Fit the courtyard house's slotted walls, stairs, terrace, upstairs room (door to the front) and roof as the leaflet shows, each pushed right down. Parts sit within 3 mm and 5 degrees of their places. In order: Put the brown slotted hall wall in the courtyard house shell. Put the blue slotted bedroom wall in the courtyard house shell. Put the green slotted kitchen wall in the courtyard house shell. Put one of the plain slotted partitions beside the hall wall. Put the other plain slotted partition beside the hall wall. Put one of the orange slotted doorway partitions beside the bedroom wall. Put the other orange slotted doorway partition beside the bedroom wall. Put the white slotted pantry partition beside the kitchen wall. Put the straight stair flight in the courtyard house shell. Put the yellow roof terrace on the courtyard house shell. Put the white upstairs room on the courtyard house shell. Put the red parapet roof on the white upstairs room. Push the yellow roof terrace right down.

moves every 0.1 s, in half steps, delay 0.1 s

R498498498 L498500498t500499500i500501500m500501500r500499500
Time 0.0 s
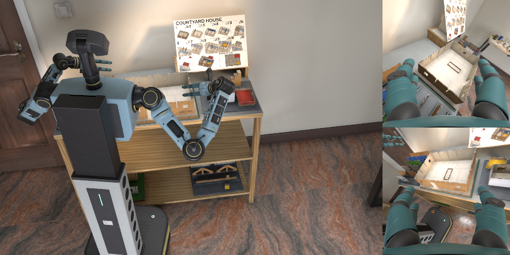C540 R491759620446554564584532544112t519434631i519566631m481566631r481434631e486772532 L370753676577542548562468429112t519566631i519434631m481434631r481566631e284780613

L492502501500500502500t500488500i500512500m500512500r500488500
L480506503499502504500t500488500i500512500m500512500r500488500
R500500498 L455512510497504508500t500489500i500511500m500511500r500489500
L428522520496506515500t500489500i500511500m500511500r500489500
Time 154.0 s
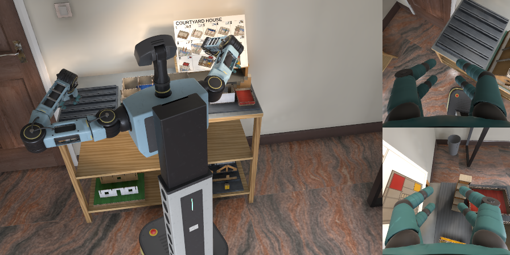C540 R547791725570571512517500401046t519469631i519531631m481531631r481469631e534721652 L338761610468585542580500560035t519526631i519474631m481474631r481526631e338733515

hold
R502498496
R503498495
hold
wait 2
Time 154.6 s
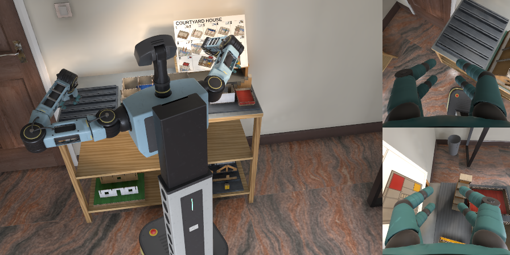C540 R547791724570571512517500401046t519469631i519531631m481531631r481469631e534721652 L338761610468585542580500560035t519526631i519474631m481474631r481526631e338733515

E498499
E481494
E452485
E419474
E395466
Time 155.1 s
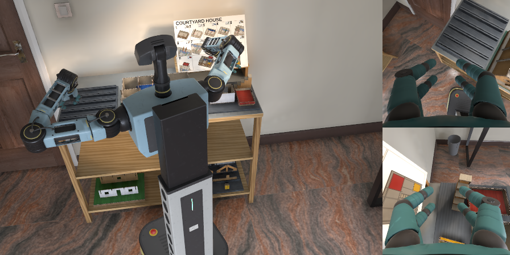C540 R547791724570571512517500401046t519469631i519531631m481531631r481469631e534721652 L338761610468585542580500560035t519526631i519474631m481474631r481526631e338733515

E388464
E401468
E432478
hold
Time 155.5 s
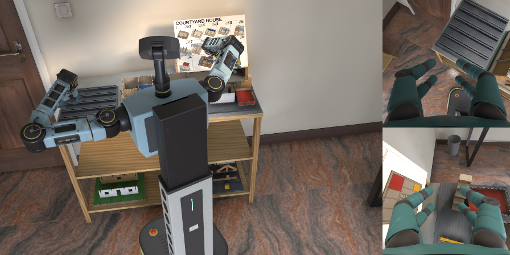C540 R547791724570571512517500401046t519469631i519531631m481531631r481469631e534721652 L338761610468585542580500560035t519526631i519474631m481474631r481526631e338733515

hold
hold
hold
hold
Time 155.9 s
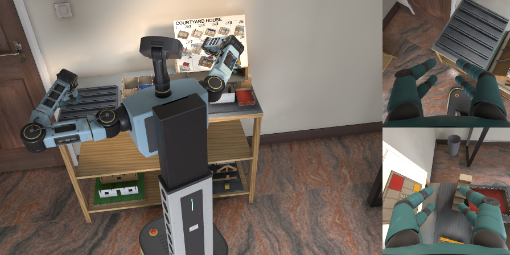C540 R547791724570571512517500401046t519469631i519531631m481531631r481469631e534721652 L338761610468585542580500560035t519526631i519474631m481474631r481526631e338733515

hold
R507498493500504500500t500498500i500502500m500502500r500498500
R518498486500508500500t500495500i500505500m500505500r500495500e500496500
R534498475500516500500e507492495
R550498464500524500500e511492494
R561498457500528500500e522498489
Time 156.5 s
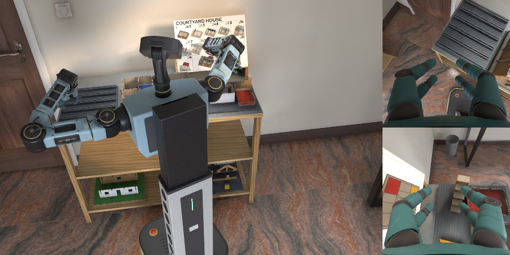C540 R550791722570571508512500401054t519465631i519535631m481535631r481465631e536720651 L338761610468585542580500560035t519526631i519474631m481474631r481526631e338733515

R562498455500530500500
R553498461500526500500
R539500472500520498500
R523500481
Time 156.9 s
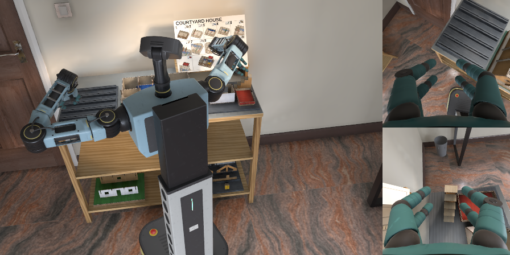C540 R558791716570571499498500400055t519464631i519536631m481536631r481464631e539720650 L338761610468585542580500560035t519526631i519474631m481474631r481526631e338733515

hold
R503498495500502500500
hold
hold
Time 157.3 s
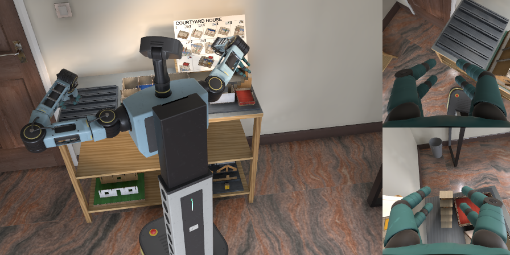C540 R561791714571571495493500400055t519464631i519536631m481536631r481464631e540720649 L338761610468585542580500560035t519526631i519474631m481474631r481526631e338733515

R502500498
R502506498
R504510497
R502512498
R502514498
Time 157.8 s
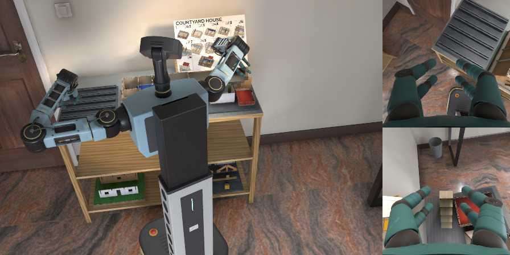C540 R561792714570571495492500400055t519464631i519536631m481536631r481464631e540721649 L338761610468585542580500560035t519526631i519474631m481474631r481526631e338733515

R499514496
R499514496
R499514496
R502514498
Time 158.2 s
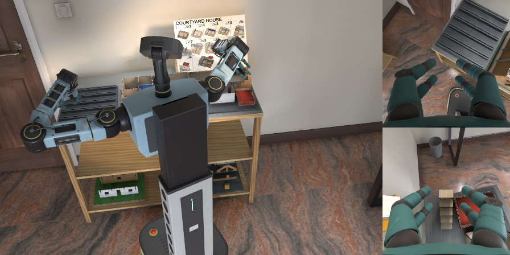C540 R562794714571571495492500400055t519464631i519536631m481536631r481464631e539721650 L338761610468585542580500560035t519526631i519474631m481474631r481526631e338733515

R502514498
R500514498
R500514498
R500514498e489504506
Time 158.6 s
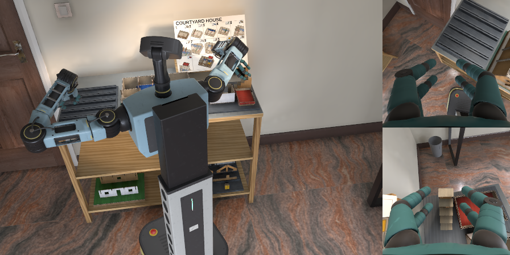C540 R562797714571571495493500400055t519464631i519536631m481536631r481464631e539723650 L338761610468585542580500560035t519526631i519474631m481474631r481526631e338733515

R502514498e487502507
R502514498e487502507
R500514498
R500514498
